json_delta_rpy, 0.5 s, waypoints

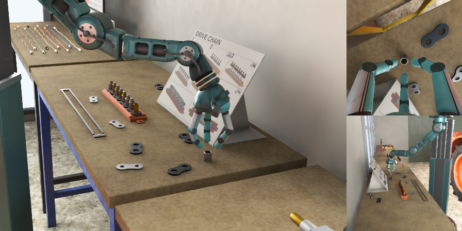R 57 -582 55, 0 1 -100, 27 96 1, 37, tips 0 -27 152, 23 13 152, -23 13 152. Base. Camera -1065 -699 551, 92 18 -35, 20 -98 4

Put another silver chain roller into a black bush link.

{"arm": {"position": {"x": -1.5, "y": -1.8, "z": -14.4}, "rotation": {"roll": -0.3, "pitch": 0.0, "yaw": 0.1}, "grip": 0.23, "thumb": {"thumb_x": 0.0, "thumb_y": 2.0, "thumb_z": 0.0}, "index": {"index_x": -2.0, "index_y": -1.0, "index_z": 0.0}, "middle": {"middle_x": 2.0, "middle_y": -1.0, "middle_z": 0.0}}}
